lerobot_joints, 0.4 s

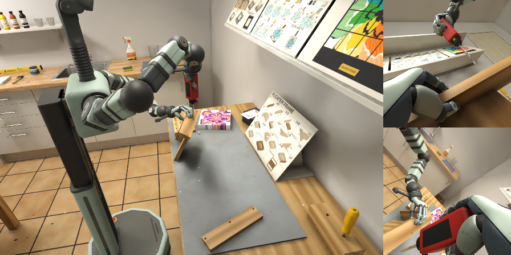R joints 139 55 73 98 60 -52 -98, 441 -183 443, 0 15 -99, 22 96 15, 26, tips -15 17 97, 18 51 103, 5 61 105, -12 61 102. L joints 58 37 77 109 -40 -1 -113, 462 -72 226, 36 -85 -37, -35 25 -90, 12, tips 11 -26 104, 14 -50 105, 3 -51 105, -12 -51 102. Torso joints 833. Base. Camera 154 -1069 816, 26 81 -53, 94 -35 -7
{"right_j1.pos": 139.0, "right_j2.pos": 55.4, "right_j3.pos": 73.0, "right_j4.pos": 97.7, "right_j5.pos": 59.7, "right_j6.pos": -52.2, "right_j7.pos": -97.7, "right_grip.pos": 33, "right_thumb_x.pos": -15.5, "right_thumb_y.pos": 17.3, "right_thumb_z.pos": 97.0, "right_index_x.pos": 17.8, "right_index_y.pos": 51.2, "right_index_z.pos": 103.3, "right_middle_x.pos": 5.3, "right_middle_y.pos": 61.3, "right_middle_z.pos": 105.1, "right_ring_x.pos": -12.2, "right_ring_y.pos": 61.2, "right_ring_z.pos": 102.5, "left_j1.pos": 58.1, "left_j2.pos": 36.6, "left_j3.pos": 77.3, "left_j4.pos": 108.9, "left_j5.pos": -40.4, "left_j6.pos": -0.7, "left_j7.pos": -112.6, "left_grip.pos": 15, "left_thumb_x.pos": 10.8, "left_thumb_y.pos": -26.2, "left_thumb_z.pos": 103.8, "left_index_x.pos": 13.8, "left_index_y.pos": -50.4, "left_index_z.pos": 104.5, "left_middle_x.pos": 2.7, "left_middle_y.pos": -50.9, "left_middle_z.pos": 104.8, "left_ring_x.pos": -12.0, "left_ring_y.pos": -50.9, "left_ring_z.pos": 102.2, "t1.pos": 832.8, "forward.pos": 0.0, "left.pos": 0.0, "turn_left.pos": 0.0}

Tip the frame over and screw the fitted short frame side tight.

{"right_j1.pos": 146.3, "right_j2.pos": 49.4, "right_j3.pos": 55.0, "right_j4.pos": 74.7, "right_j5.pos": 69.5, "right_j6.pos": -64.5, "right_j7.pos": -120.9, "right_grip.pos": 14, "right_thumb_x.pos": 11.9, "right_thumb_y.pos": 65.2, "right_thumb_z.pos": 77.2, "right_index_x.pos": 16.9, "right_index_y.pos": 30.2, "right_index_z.pos": 92.5, "right_middle_x.pos": 3.9, "right_middle_y.pos": 44.5, "right_middle_z.pos": 98.9, "right_ring_x.pos": -9.5, "right_ring_y.pos": 52.9, "right_ring_z.pos": 100.8, "left_j1.pos": 65.6, "left_j2.pos": 31.0, "left_j3.pos": 81.5, "left_j4.pos": 100.8, "left_j5.pos": -20.8, "left_j6.pos": 11.3, "left_j7.pos": -93.8, "left_grip.pos": 0, "left_thumb_x.pos": 16.3, "left_thumb_y.pos": -60.1, "left_thumb_z.pos": 86.1, "left_index_x.pos": 16.9, "left_index_y.pos": -30.5, "left_index_z.pos": 95.5, "left_middle_x.pos": 3.6, "left_middle_y.pos": -41.9, "left_middle_z.pos": 100.8, "left_ring_x.pos": -11.1, "left_ring_y.pos": -47.6, "left_ring_z.pos": 101.2, "t1.pos": 832.5, "forward.pos": -0.1, "left.pos": -0.1, "turn_left.pos": 0.0}
